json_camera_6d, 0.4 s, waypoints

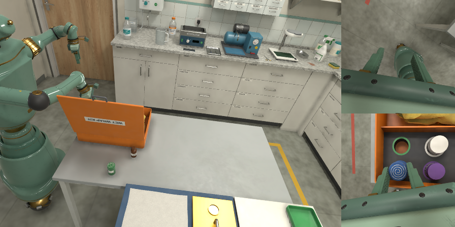R -475 -56 1363, 32 69 65, 18 63 -75, 37. L -653 -382 1510, -3 77 64, 27 62 -74, 61. Base. Camera 941, 11 -78 -62
{"right": {"position": [-0.475, -0.056, 1.363], "rotation": [0.930, -0.360, -0.077, 0.182, 0.633, -0.753], "gripper": 0.037}, "left": {"position": [-0.653, -0.382, 1.510], "rotation": [0.963, -0.152, 0.224, 0.270, 0.620, -0.737], "gripper": 0.061}, "base": [0.000, 0.000, 0.000]}

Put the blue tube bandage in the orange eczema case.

{"right": {"position": [-0.477, -0.052, 1.367], "rotation": [0.930, -0.360, -0.077, 0.183, 0.632, -0.753], "gripper": 0.028}, "left": {"position": [-0.653, -0.382, 1.510], "rotation": [0.963, -0.153, 0.224, 0.270, 0.620, -0.737], "gripper": 0.061}, "base": [0.000, 0.000, 0.000]}
